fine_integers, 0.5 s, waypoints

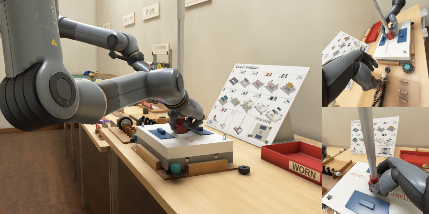R 466 19 921, -3 64 -77, 100 4 0, 26, tips 17 27 123, 26 69 125, 6 69 124, -13 40 64. L 447 260 973, 0 0 -100, -68 73 0, 38, tips 17 -20 123, 26 -74 124, 6 -74 124, -13 -40 67. Base. Camera 82 -846 1130, 34 92 -16, 94 -35 0
46556,1930,92107,-17787,-18489,-6439,2562,1689,2675,12309,2552,6901,12467,560,6874,12417,-1319,4046,6376,44690,25970,97315,11522,-29191,-56,3782,1660,-1974,12348,2606,-7449,12423,560,-7364,12439,-1312,-4044,6671,0,0,0

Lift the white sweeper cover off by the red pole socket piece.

46595,1928,94119,-17781,-18493,-6440,1062,1889,4858,11605,2453,5611,12068,560,5887,12009,-1323,4050,5875,44687,25962,97320,11523,-29192,-57,3711,1666,-1950,12349,2631,-7389,12511,560,-7369,12435,-1318,-4044,6682,-1,0,-7
